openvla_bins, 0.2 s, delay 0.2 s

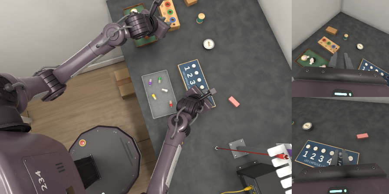R 267 -17 901, 56 -28 78, 61 77 -16, 10. L 78 -299 816, 51 -35 78, 72 67 -17, 20. Camera 1741, 0 -20 -98

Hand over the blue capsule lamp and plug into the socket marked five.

128 128 128 128 128 128 0 128 128 128 128 128 128 47
